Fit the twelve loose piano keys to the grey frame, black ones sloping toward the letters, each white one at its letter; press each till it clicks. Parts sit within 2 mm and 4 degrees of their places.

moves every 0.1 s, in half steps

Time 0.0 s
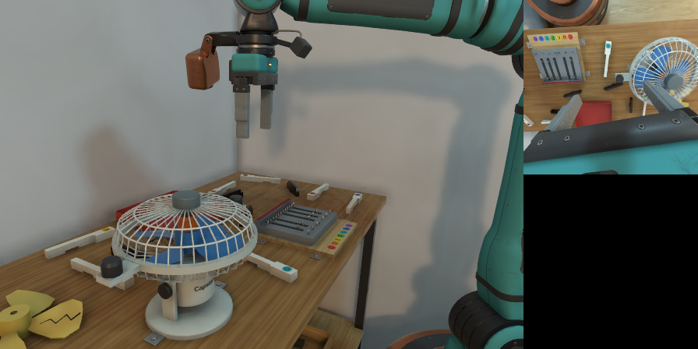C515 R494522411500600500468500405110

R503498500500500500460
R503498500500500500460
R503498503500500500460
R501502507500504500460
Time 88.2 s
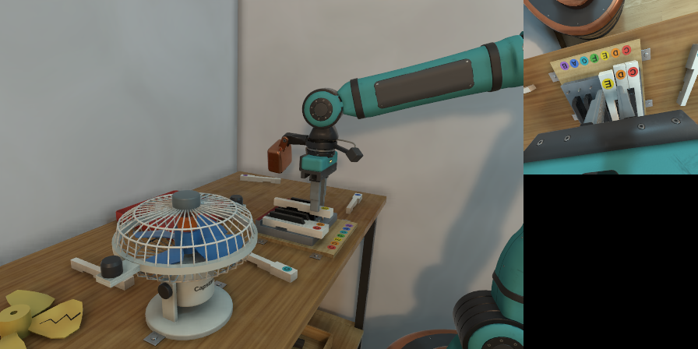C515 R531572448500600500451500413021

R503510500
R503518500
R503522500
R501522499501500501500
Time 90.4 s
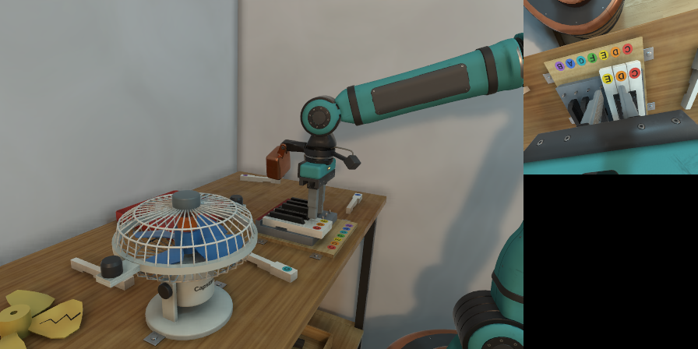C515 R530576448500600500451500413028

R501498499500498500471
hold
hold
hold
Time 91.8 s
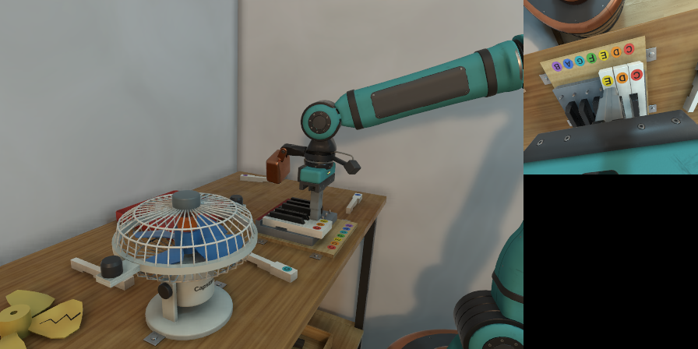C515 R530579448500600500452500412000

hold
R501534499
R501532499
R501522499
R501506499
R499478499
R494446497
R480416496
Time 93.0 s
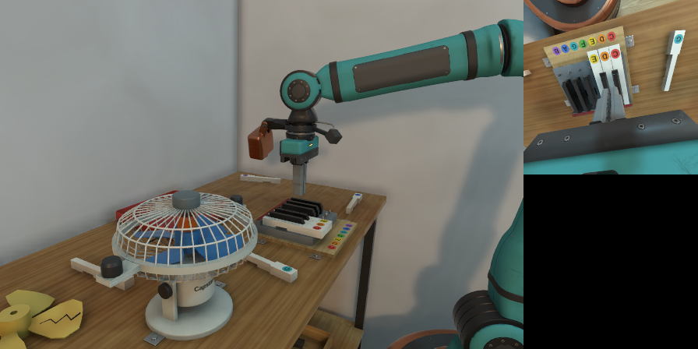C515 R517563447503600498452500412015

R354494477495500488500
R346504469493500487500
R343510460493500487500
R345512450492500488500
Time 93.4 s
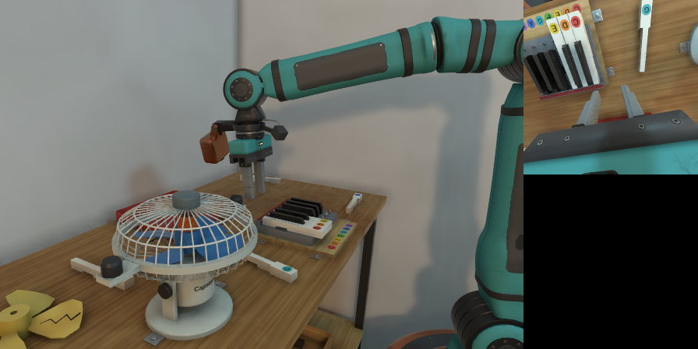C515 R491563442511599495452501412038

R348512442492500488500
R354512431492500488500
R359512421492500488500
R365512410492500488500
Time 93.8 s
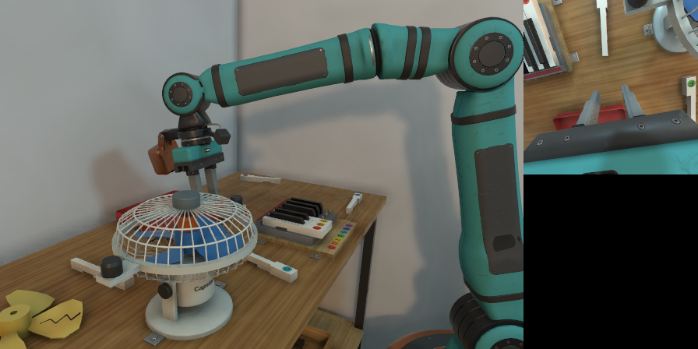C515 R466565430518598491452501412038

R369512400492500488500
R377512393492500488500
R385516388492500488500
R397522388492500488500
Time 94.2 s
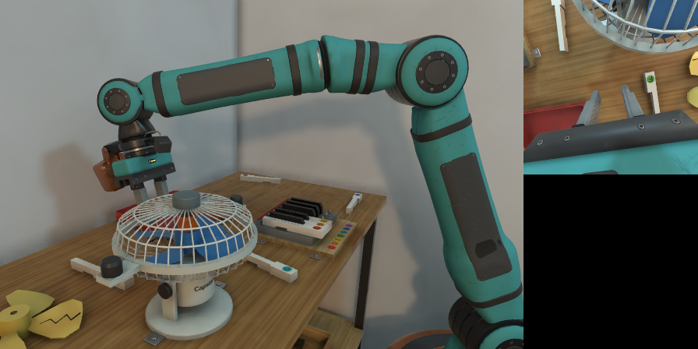C515 R445568413525596487452501412038

R409528396493500490500
R427536415493500493500
R446540436495500494500
R469536461
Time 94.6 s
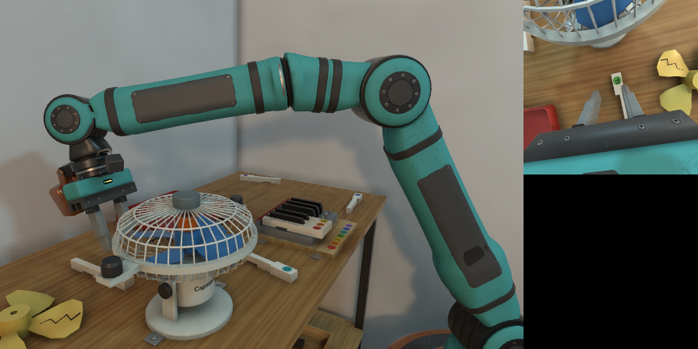C515 R433575398530594484452501412038

R485528478
R495518491
hold
hold
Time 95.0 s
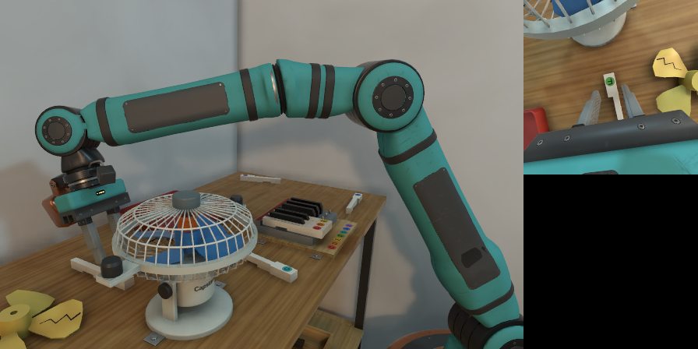C515 R431578396530594484452500412038

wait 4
R503496503
hold
hold
hold
R503504503
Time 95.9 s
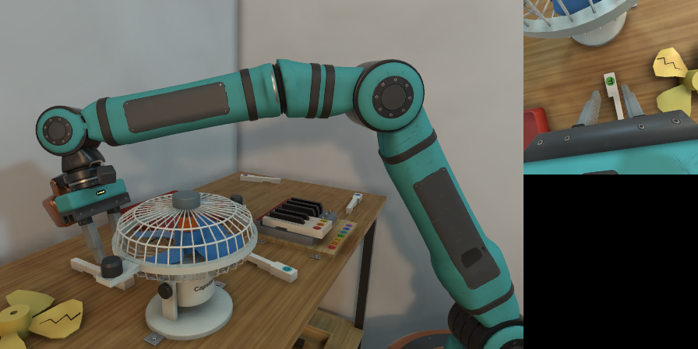C515 R431578397530594484452500412038

R501514504
R500526503
R500534503
R501534501
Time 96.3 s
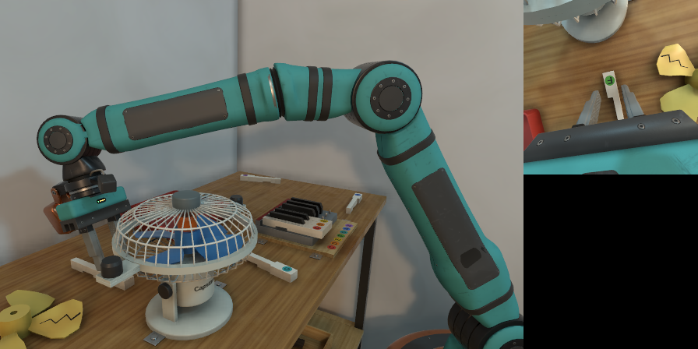C515 R431583397530594484452500412038

R501528501
R501520501
R501512501
hold
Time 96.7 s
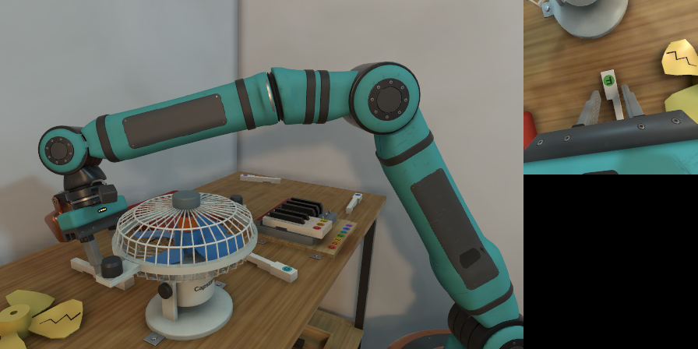C515 R431586397530594484452500412038

hold
R503498500
R503498500500500500462
hold
hold
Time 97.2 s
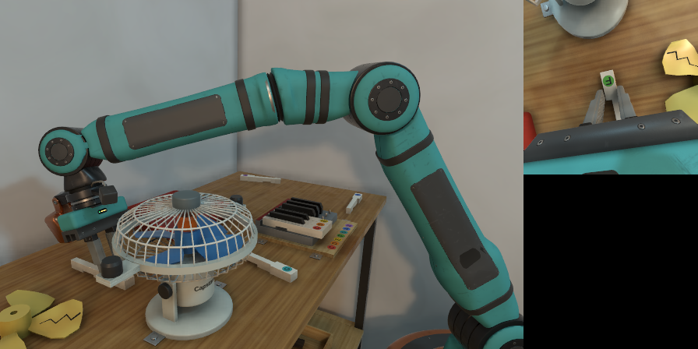C515 R431587397530594484452500412021

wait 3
R501496501
R503492500
R503480500
R503464500
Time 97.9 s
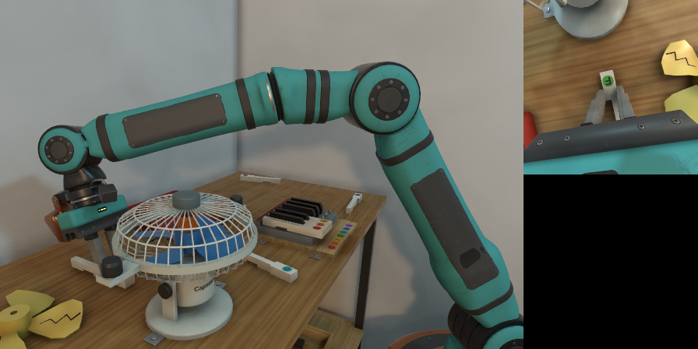C515 R431585397530594484452500412021

R501436501
R501406501
R503376503
R507356507
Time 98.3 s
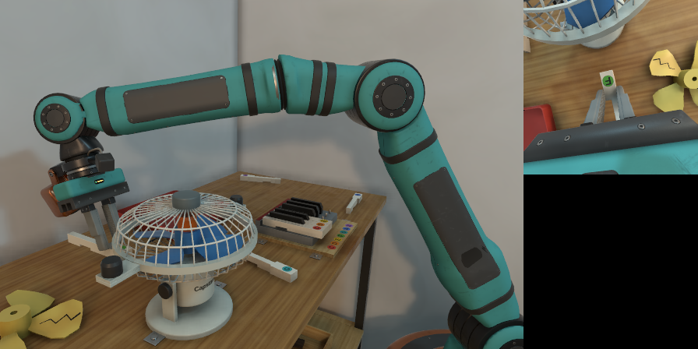C515 R431570397530594484452500412021

R516354518
R529366531
R549396556
R569428578
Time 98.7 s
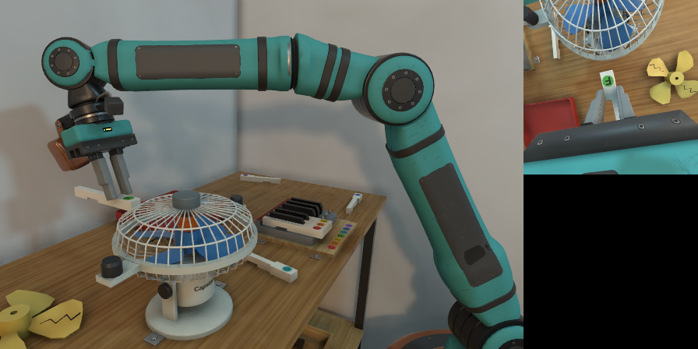C515 R436549403530594484452500412021

R591464601
R605490613
R617510618
R624518614
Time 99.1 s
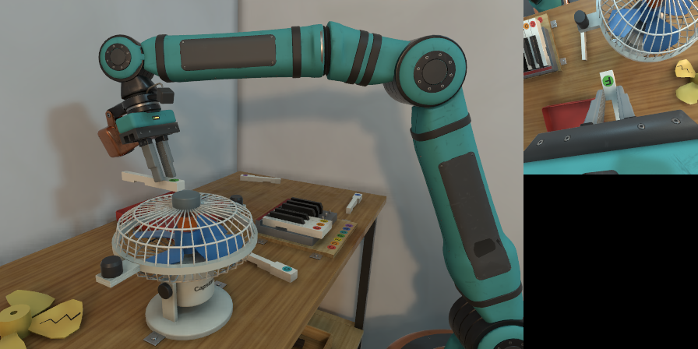C515 R453548421530594483452500412021

R632524607
R638528601
R644532593
R648532583
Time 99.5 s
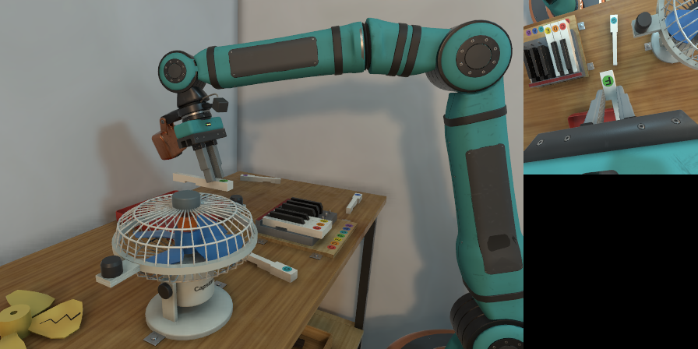C515 R476553438530594483452500412021

R653534571
R656536560
R661538550
R661538542
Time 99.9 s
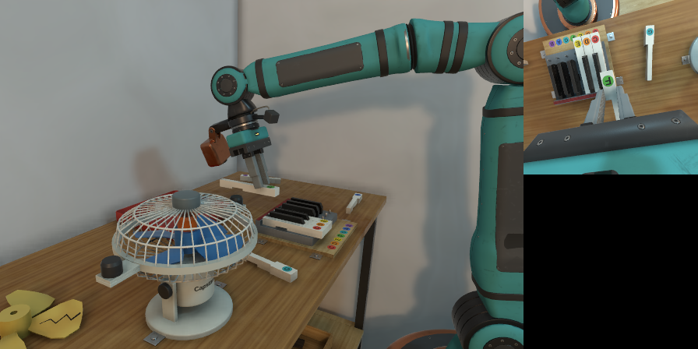C515 R502559448530594483452500412021

R659538533500502500500
R650540527
R631540521
R607538515503500500500
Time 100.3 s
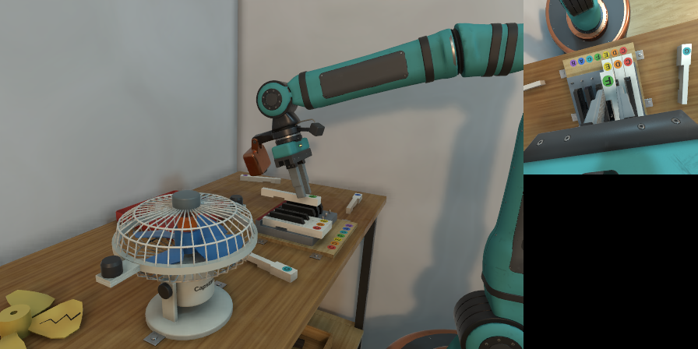C515 R526566453530594482451499413021

R573532508
R545526505
R521516502
R510508502
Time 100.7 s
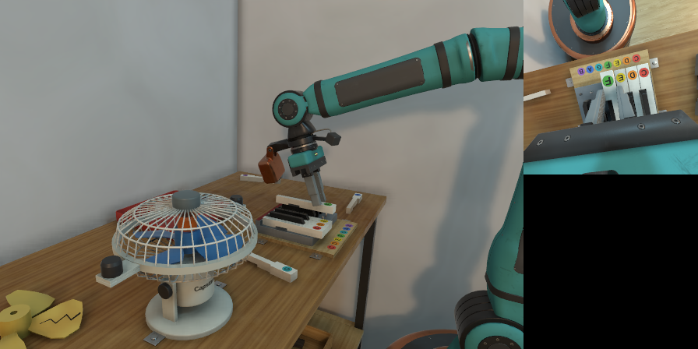C515 R533571453530594483451500413021

hold
hold
R501498499
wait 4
R500500497
hold
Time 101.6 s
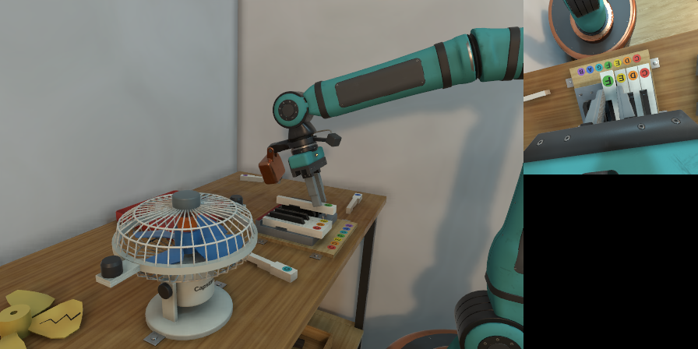C515 R533571453530594484451500413021

hold
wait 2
R503504500
R503510500
R503516500
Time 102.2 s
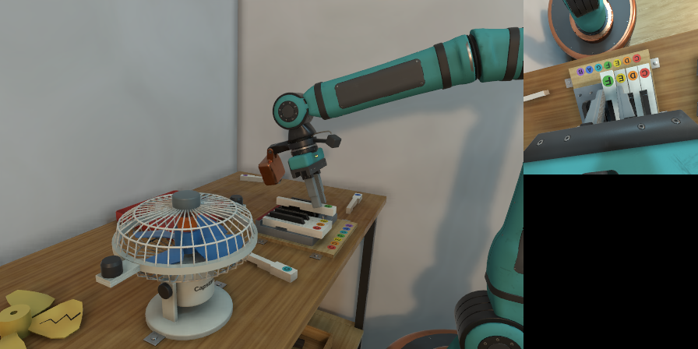C515 R533572453530594483451500413021

R501520499
R501522499
R501520499
R501516499
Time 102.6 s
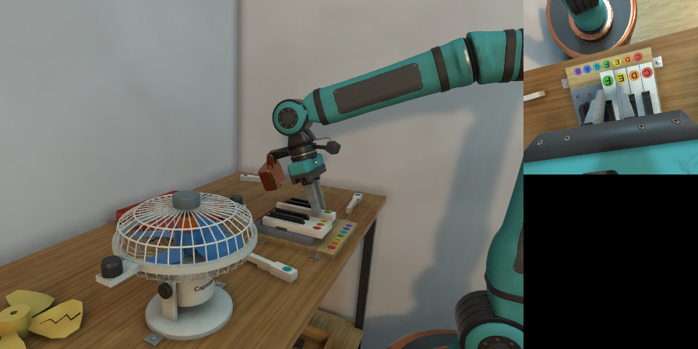C515 R533576453530594483451500413021

R501512499
hold
hold
hold
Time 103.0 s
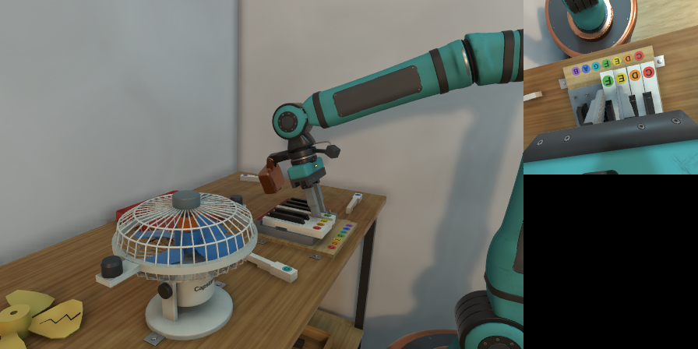C515 R533578453530594484451500413021

hold
R503498500500498500510
R503498500500498500508
hold
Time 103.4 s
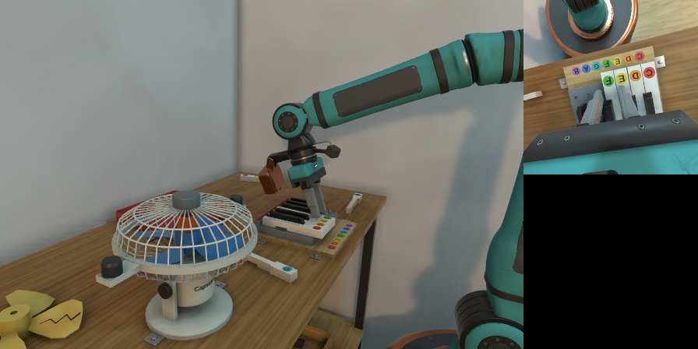C515 R534578453530594484452500412029

hold
R500496500503500506500
R497490500509502516500
R499488501515502527500
R500488500518500535500
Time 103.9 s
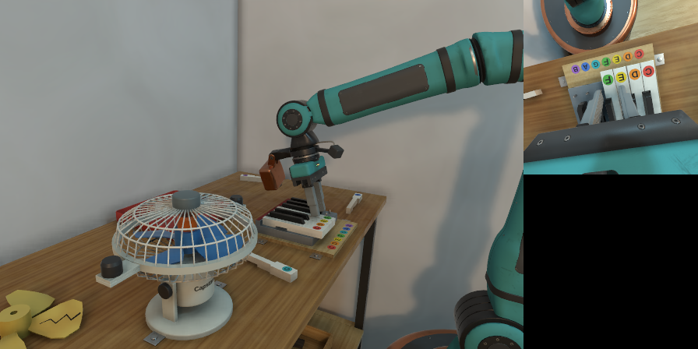C515 R533577453523596487451500413029

R500494500520500536500
R501496499520500536500
R501498499516500529500
R501498499509500519500
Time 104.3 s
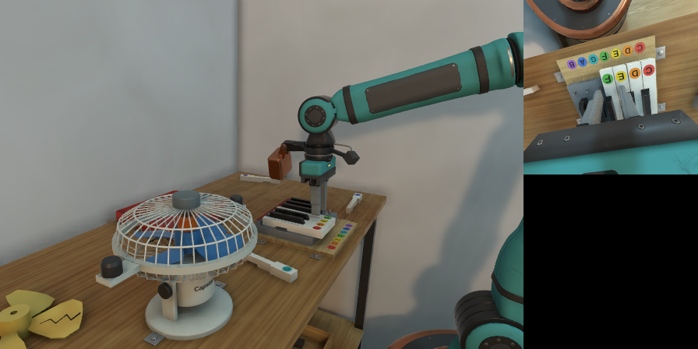C515 R533576453504600498452500413029

R500498500
hold
hold
R501498499500500500471
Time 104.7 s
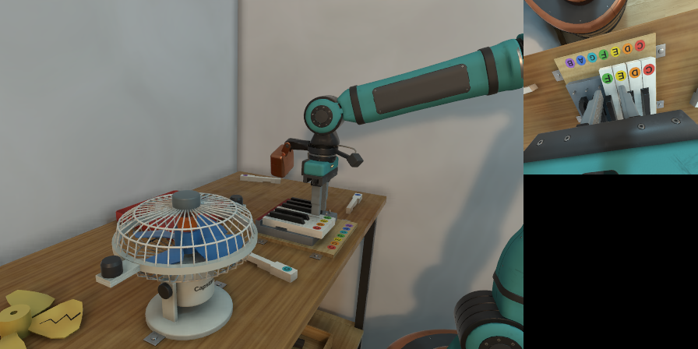C515 R533576453500600500452500413029

hold
hold
hold
hold
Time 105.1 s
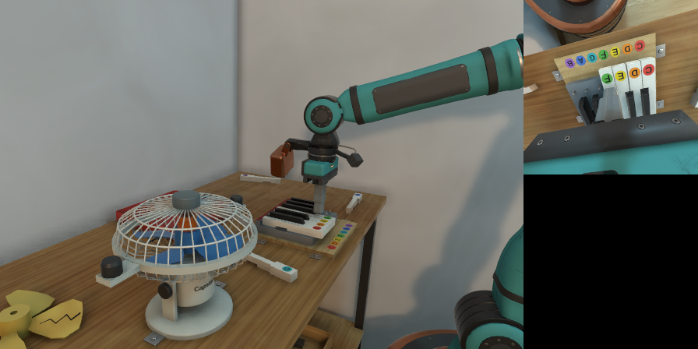C515 R533576453500600500452500413000

R503506500
R503516500
R503526500
R501528499
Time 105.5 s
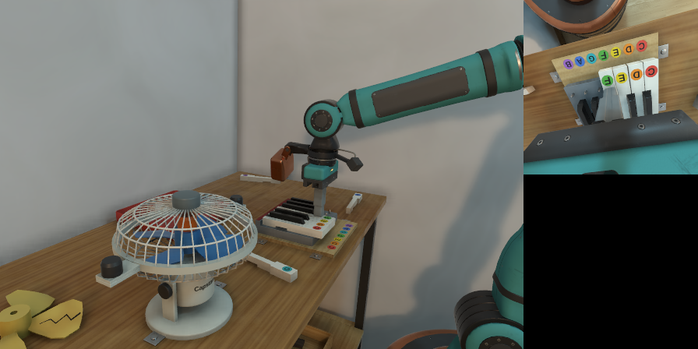C515 R533579453500600500452500413000

R501526499
R501530499
R501534499
R501536499
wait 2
R501534499
R501532499
R501520499
R501504499
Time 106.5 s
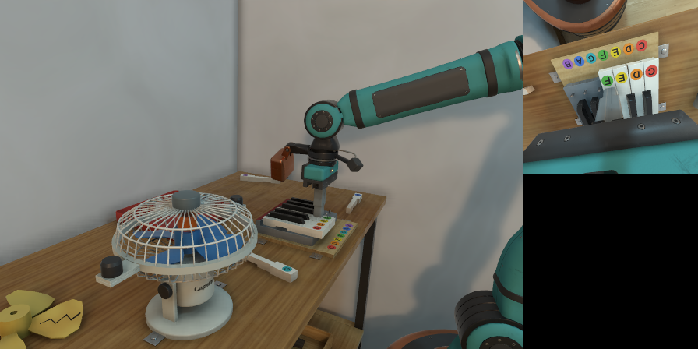C515 R533579453500600500451500413000

R500474497
R497440491
R491414476497502503500
R480410455496506504500
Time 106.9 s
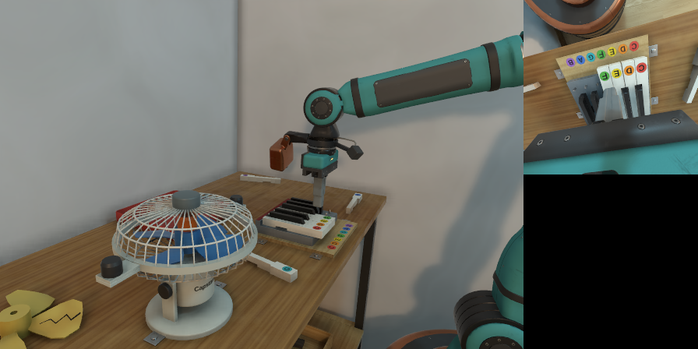C515 R532570451500600499451499413000

R463436425491508505500
R447464399490512507538
R435496377486514508500
R429516364484516509500
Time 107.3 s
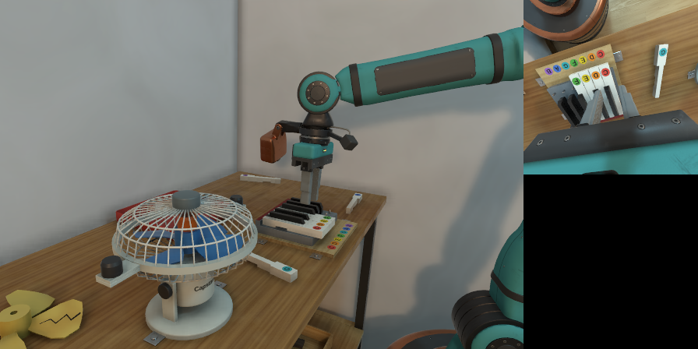C515 R523564435496600494445492417038

R426532361484516509500
R431538367485516511500
R442544387487514509500
R457546412488510508500
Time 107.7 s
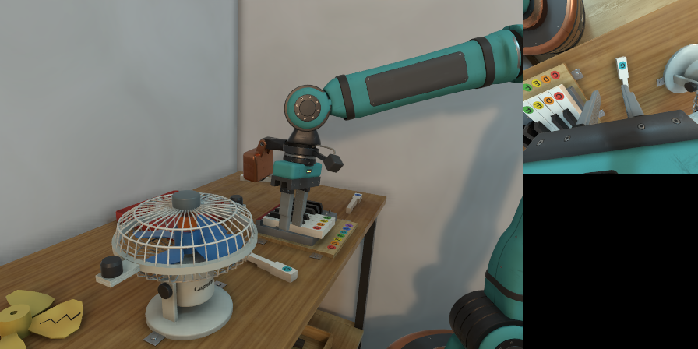C515 R511571414490599487439484422038

R471540442491506505500
R483534467496504504500
R492520486
R500510494
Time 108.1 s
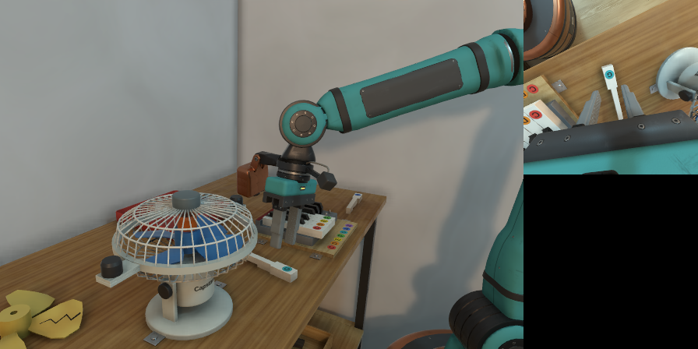C515 R508577408488598485437481424038

R501502499499500501500
hold
hold
R499510499
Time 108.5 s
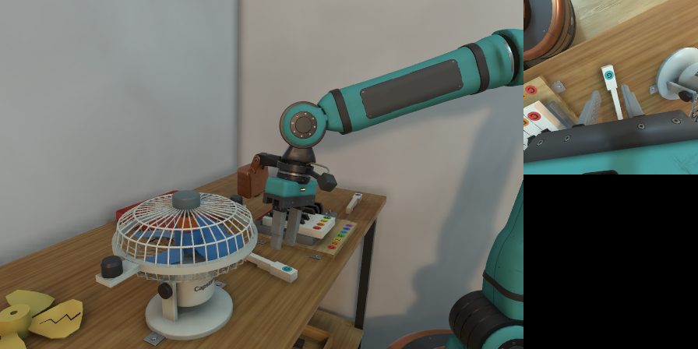C515 R508577408488598485437480424038

R497520497
R496536496
R496544493
R496544493
